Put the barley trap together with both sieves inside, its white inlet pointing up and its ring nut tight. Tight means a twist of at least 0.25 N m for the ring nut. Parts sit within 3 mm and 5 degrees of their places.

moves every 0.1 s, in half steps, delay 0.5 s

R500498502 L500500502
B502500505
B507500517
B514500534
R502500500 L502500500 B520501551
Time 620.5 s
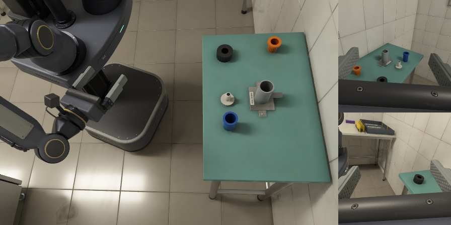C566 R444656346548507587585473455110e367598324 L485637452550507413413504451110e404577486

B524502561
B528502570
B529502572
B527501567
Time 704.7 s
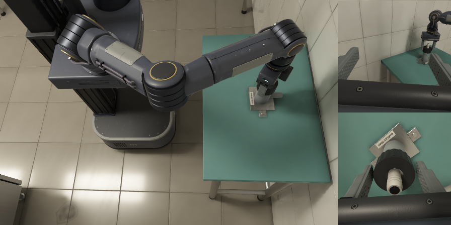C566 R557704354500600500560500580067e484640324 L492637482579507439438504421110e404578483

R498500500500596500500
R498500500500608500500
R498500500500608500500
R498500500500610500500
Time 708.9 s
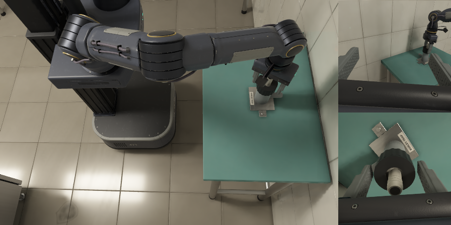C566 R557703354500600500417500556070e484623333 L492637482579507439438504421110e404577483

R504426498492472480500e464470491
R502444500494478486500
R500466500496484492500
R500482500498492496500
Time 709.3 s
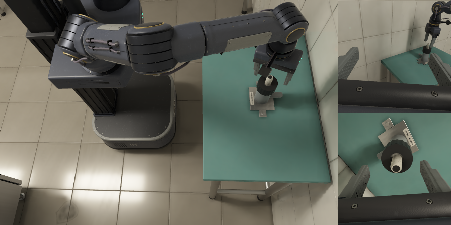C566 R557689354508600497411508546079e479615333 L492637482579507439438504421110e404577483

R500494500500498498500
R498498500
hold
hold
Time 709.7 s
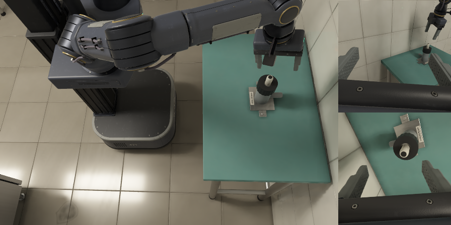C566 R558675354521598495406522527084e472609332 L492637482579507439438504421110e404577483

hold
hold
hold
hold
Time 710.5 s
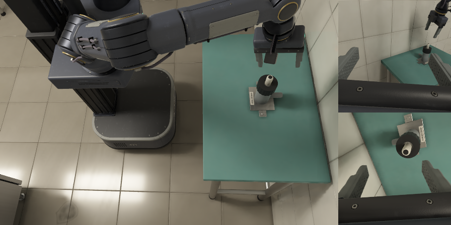C566 R558673354523597496406524524084e471608331 L492637482579507439438504421110e404577483

hold
hold
hold
hold
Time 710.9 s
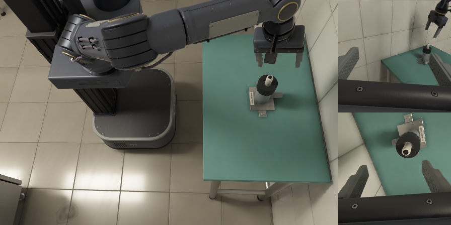C566 R558673354523597496406524524084e471608331 L492637482579507439438504421110e404577483

done
